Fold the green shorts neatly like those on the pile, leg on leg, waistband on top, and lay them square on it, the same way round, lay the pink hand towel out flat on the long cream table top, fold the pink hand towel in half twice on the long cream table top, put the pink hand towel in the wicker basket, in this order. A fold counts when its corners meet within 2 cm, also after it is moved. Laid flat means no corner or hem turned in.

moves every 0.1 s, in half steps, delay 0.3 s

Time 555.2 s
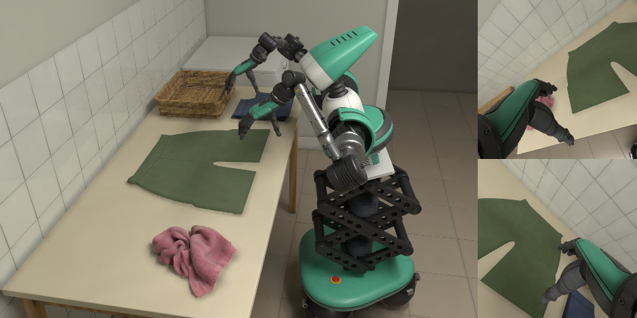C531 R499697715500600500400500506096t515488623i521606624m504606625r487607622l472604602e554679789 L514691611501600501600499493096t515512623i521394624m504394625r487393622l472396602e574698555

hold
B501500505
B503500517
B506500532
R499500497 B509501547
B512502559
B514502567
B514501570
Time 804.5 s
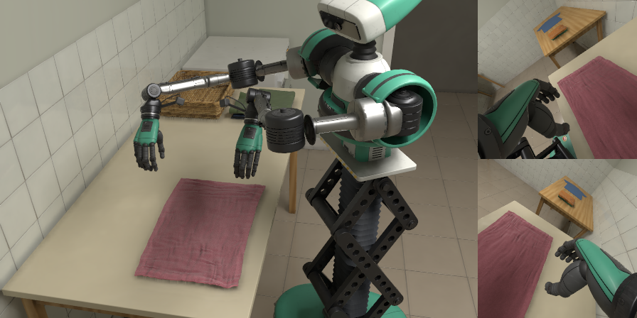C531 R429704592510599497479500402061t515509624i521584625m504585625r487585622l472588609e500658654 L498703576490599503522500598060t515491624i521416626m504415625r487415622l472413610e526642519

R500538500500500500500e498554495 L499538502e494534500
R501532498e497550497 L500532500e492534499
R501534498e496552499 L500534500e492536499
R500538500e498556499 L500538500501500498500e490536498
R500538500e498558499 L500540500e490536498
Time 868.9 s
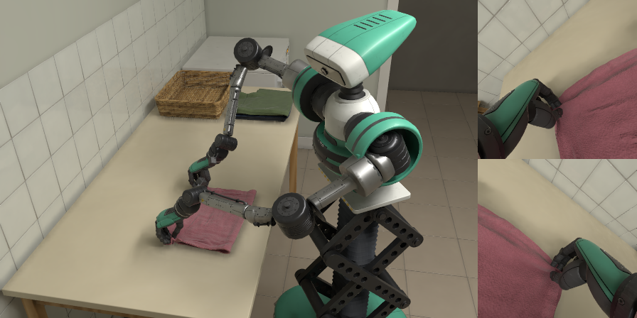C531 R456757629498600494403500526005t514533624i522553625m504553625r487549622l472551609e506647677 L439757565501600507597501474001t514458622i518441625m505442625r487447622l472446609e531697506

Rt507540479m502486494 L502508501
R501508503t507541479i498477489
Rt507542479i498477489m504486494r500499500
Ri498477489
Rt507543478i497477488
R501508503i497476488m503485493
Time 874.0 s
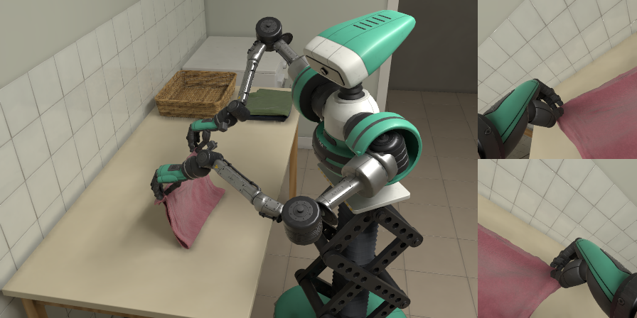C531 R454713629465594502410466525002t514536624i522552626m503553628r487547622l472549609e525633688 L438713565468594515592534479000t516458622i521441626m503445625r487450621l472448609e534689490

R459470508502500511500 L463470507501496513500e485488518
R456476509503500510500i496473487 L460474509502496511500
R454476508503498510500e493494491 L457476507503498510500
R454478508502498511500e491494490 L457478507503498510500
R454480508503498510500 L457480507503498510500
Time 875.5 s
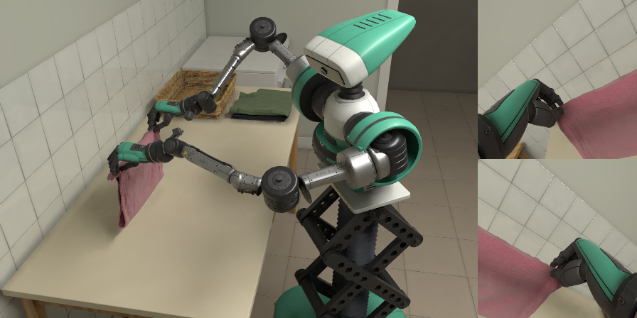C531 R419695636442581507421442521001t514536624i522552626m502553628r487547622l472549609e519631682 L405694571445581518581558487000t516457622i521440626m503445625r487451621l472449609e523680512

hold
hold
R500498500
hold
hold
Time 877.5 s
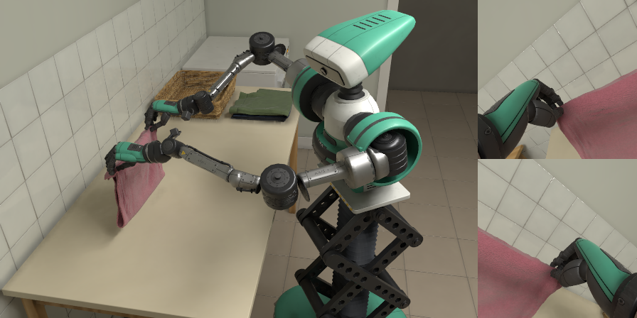C531 R417694636441580507422441521001t514537624i522552626m502553628r487547622l472549609e519646690 L403694571443580518580559487000t516457622i521440626m503445625r487451621l472449609e522680515

Re501536509
Re502532507 Le500504500
hold
hold
hold
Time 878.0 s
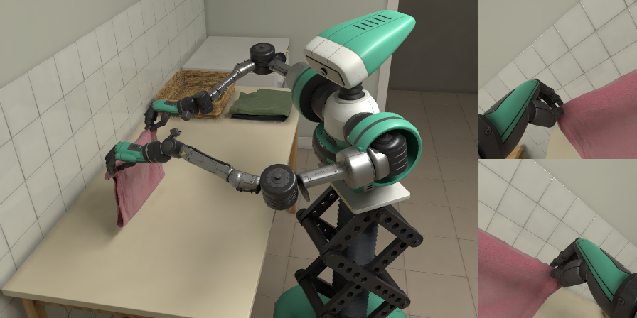C531 R417695636441581507422441521001t514537624i522552626m502553628r487547622l472549609e519657693 L403694571443580518580559487000t516457622i521440626m503445625r487451621l472449609e522680515

hold
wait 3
R502498505 L502498505
R504498512 L504498512
R506500519 L506498519
R507500526501500503500 L507500526501500503500
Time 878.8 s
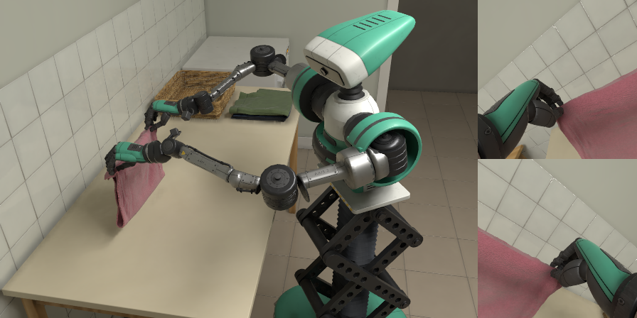C531 R417694636441580507422441521001t514537624i522552626m502553628r487547622l472549609e520659693 L403694571443580518580559487000t516457622i521440626m503445625r487451621l472449609e522680515

R511500532e525500518 L510502531e500502511
R514502535499500502500e531500520 L513504535501500503500e500502511
R516504536500500504500e533508521 L516504536500500504500e500502506
R520510533e533516519 L520510533e499504502
R524514526500500504500e532518518 L522514526501500503500e502510494
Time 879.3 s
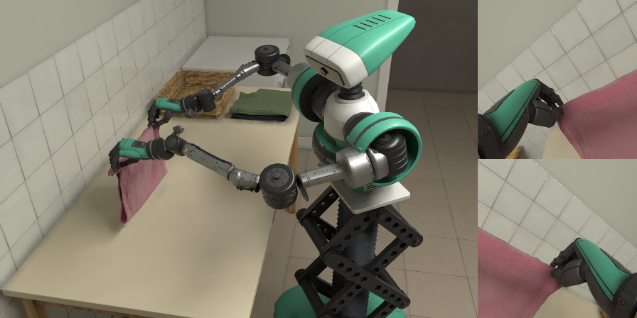C531 R419695644440579507423440521001t514537624i522552626m502553628r487547622l472549609e526660698 L405694579442579518579561488000t516457622i521440626m503445625r487451621l472449609e522681518

R529518519 L527520519501500503500
R532520512501500503500 L532522512500500504500
R534522506501500503500 L534522506
R533522502500500504500 L533520502500500504500
R535522498500502504500 L535520498500498504500
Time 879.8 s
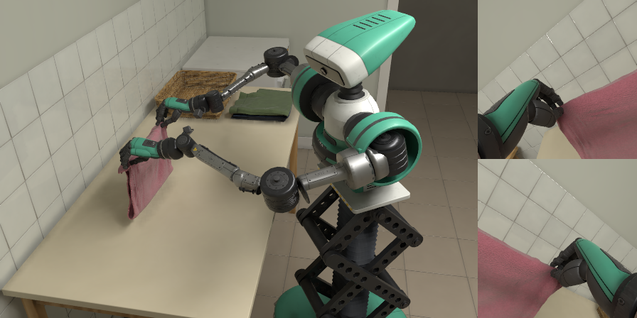C531 R425698650437578508425437520001t514537624i522552626m502553628r487547622l472549609e533664702 L411699585440578519577563488000t516457622i521440626m503445625r487451621l472449609e523684517

R537518497500502504500 L537518497502500505500
R539514493502500507500 L536516494502500505500
R539514493502500507500 L539514493500500506500e519524473
R539514493502500505500e526528505 L539514493500500506500e519522473
R539512493500500504500e528532504 L539514493500500504500e520524475
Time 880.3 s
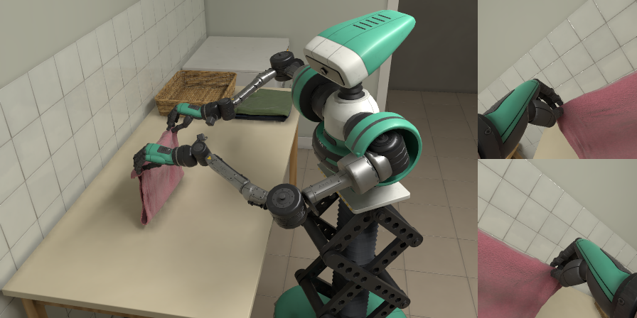C531 R434704650434575509428434521001t514537624i522552626m502553629r487547622l472549609e540669704 L420704585436575520574566489000t516457622i521440626m503445625r487451621l472449609e527693511

R537512493500500506500e526526504 L537514493502498505500e521524478
R537516493502500505500 L537514493502500505500e522526481
R537516493502500505500 L536516494500500504500e527534485
R537518493500500504500e525522501 L535518492500500504500m502512494e528534487
R535518492e526526499 L537520493500500504500e526526486
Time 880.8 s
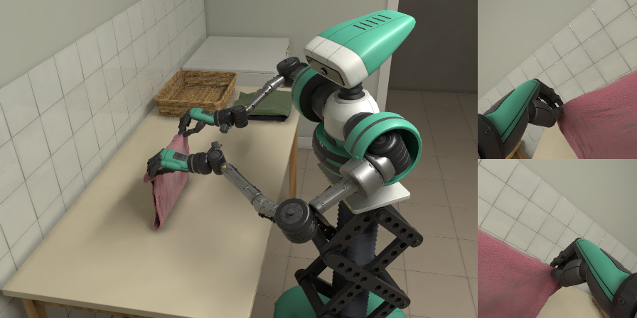C531 R445708648430571510432430520001t514537624i522553626m502553629r487547622l472549609e547676706 L431708583432571520571570490000t516457622i521440626m503445625r487451621l472449609e533699504

R535520492501500503500e523520500 L534522494
R534522494501500503500 L534522494501500503500t504467481
R533524493501500503500 L533522493
R533524493499500504500 L533524493501500503500
R533522493e516512497 L532526495499500504500
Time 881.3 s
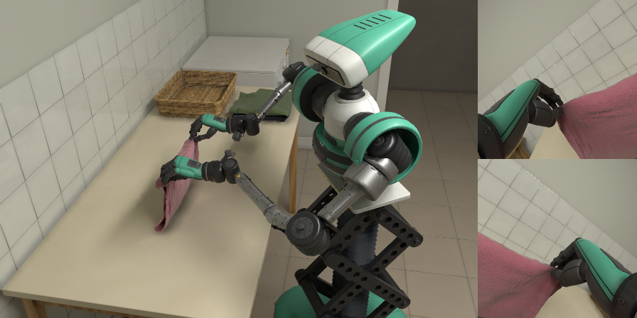C531 R454713646428568511434427519000t514537624i522553626m502553629r487547622l472549609e553681706 L440713581430568520568573491000t516456622i521440627m504444625r487451621l472449609e540707500

R532524495501500503500e521520495 L532524495
R530526494e517518496 L531524492501500503500
R530526494501500503500 L532526495501500503500
R530526494 L530528494501500503500
R531526492501500503500 L530524494500500504500
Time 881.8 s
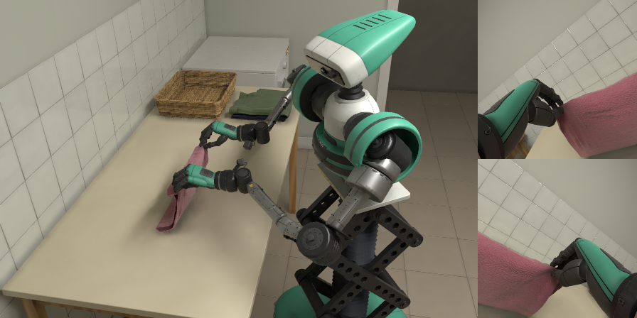C531 R463720645426566511436426519000t514537624i522553626m502553629r487547622l472549609e558685705 L449719580428566520566574491000t516456622i521440627m504444626r487451621l472449609e547713496

R531524492 L531526492
R530526494499500502500e501504498 L530528494
R530526494 L530528494
R528528493 L530528494e521508491
R527528495 L529528496e521508491
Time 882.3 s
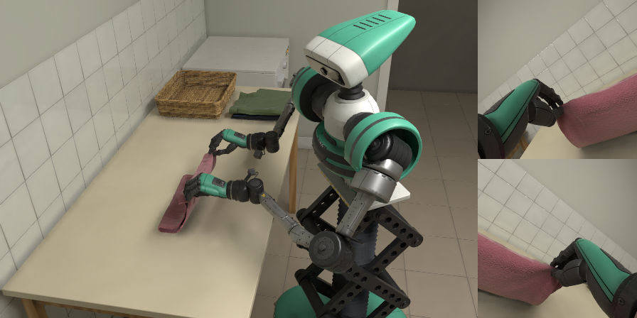C531 R471726643425565512438424518000t514537624i522553626m502553629r487547622l472549609e560687705 L457727578426564521564576492000t516456622i521440627m504444626r487451621l472449609e555718493

R527528495 L526528493e522508493
R528528493 L527528495e524508494
R528530493 L527528495e524508494
R527530495 L528530493e524508494
R527528495 L527530495e524508494
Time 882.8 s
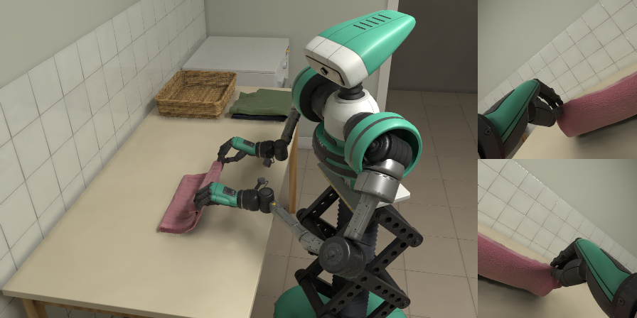C531 R479734641425565511438424519000t514537624i522553626m502553629r487547622l472549609e563690704 L465735576426565521564576492000t516456622i521440627m504444626r487451621l472449609e561720491

R527528495 L527530495e523508496
R527530495 L526528495e521506495
R526530493 L526528495
R526528495499500497500 L527528495499500497500
R527528495500500496500 L528530493
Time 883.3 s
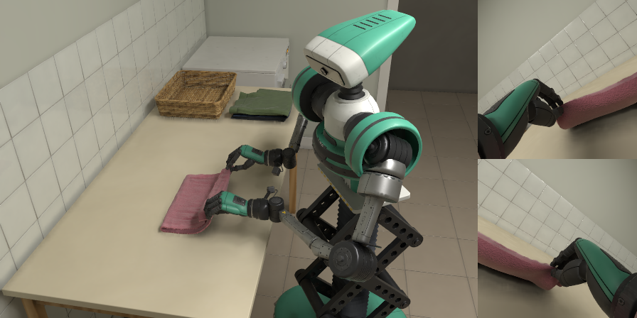C531 R486742640425565511438424519000t514537624i522553626m502553629r487547622l472549609e568695702 L472743575426565521564576492000t516456622i521440627m504444626r487451621l472449609e568722489

R527528495500500496500 L526528493500500496500
R523524496500500496500 L523526496500500496500
R518520496 L518520496500500496500
R514514497499500497500 L514516497
R510510497499500497500 L510510497499500497500
